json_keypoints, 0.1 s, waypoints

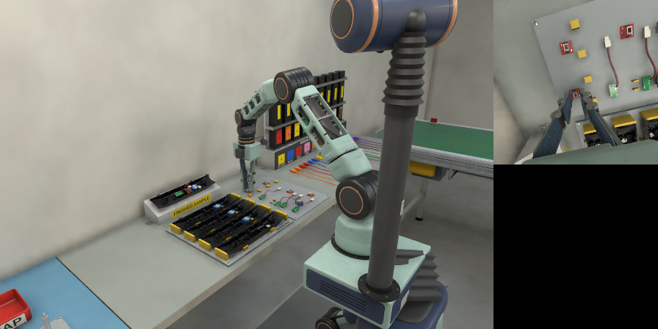R 585 -172 834, 0 0 -100, -100 0 0, 20. Base. Camera -306 800 1448, 63 -68 -37, -74 -67 -3
{"arm": {"points": [585.3, -172.2, 954.4, 605.2, -172.2, 834.4, 565.2, -172.0, 834.4]}, "base": [0.0, 0.0, 0.000]}

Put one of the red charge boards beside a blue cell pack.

{"arm": {"points": [585.3, -171.7, 949.8, 605.7, -172.4, 829.9, 565.8, -172.3, 829.7]}, "base": [-0.4, 0.1, 0.001]}
